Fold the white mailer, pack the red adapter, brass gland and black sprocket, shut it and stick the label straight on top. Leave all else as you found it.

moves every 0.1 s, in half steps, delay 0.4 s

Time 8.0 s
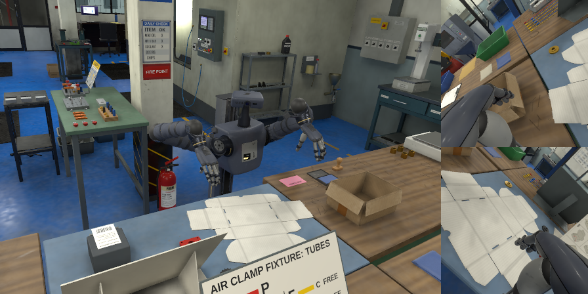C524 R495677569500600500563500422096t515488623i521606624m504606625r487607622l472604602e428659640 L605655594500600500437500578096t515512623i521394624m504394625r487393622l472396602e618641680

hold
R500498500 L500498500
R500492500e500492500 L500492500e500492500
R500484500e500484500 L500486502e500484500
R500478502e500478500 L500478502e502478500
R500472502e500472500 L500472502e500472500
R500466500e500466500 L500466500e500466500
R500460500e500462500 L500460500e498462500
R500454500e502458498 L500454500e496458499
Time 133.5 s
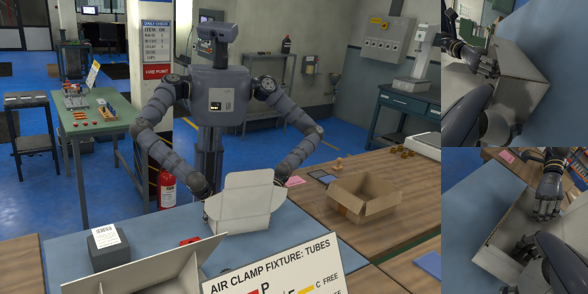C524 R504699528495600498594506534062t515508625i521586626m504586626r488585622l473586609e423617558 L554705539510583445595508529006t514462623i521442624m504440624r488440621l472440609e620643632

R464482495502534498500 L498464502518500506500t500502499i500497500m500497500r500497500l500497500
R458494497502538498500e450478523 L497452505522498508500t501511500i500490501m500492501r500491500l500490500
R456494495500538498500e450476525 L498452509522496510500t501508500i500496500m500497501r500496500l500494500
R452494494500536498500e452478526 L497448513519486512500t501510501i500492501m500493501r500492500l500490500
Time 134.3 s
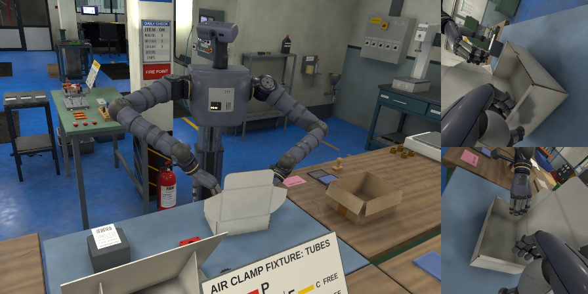C524 R491678528498600500600502494064t515507624i521586626m504586626r488586621l472589609e401604566 L553694542505591459594510533023t515473624i521434625m504434625r488434621l473432609e623636629

R461502490500538500500 L511474514515468511500t500501500i499498500m500499500r500499500l500499500
R463508489502536500500 L521482512515468511500t500504500i500496499m500496500r500496500l500496500
R465510489500536500500 L531488512514470509500t500502500i500498499r500498500l500498500
R467514491500538500500 L542492514516470509500t500504500i500496500m500496500r500496500l500496500
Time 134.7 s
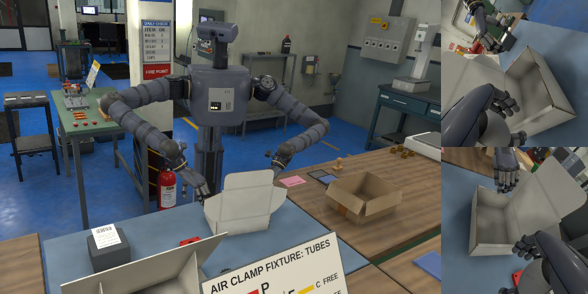C524 R481677526500600500594500466064t515507624i521586626m504586626r488586621l472589609e393602572 L553683547505596471583513554035t515478624i521428626m504428625r488428622l473426609e625635632

R467518491500538500500 L551492518515468511500
R467522491500538500500 L559494520515468511500t500504500i500497500m500497500r500496500l500497500
R467522491500538500500 L562496522515472511500
R470526492500538502500 L542498514509482506500
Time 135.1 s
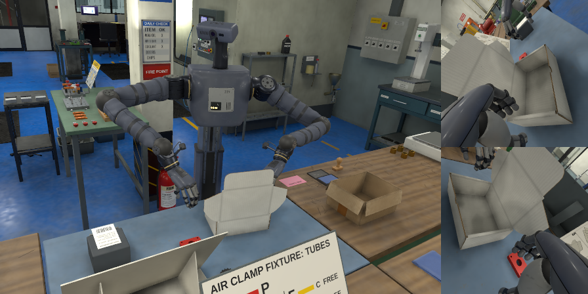C524 R473679524500600500581500442064t515507624i521586626m504586626r488586621l472589609e389602576 L558679550502598483567511574042t515481624i521425625m504424625r488424622l473422609e628633636

R472528492500538502500 L515500505i500499500
R471532490500538500500
R473534489500536500500e500518502
R482522494500524500500e502510500 L500500500500500500500
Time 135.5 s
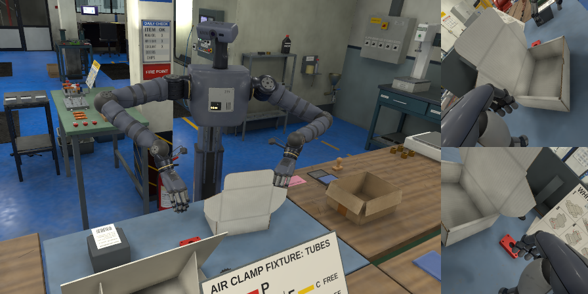C524 R466684522500600500561500421064t515507624i521586626m504586626r488586621l472589609e386606579 L570678555497600493548507587049t514485624i521421625m504421625r488420622l473419610e632629644

Re500502500
hold
hold
hold
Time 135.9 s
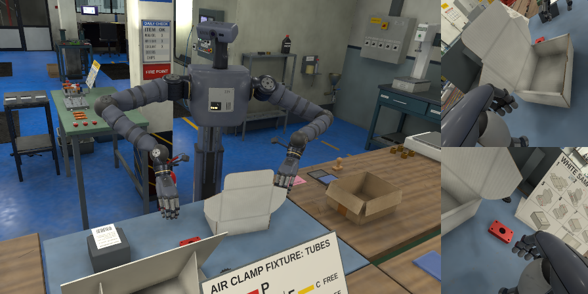C524 R460690520500600500538500408064t515507624i521586626m504586626r488586621l472589609e386610579 L571678555497600494547507588050t515486624i521421625m504421625r488420622l473419610e632629644

hold
L498500500
L498498502
hold
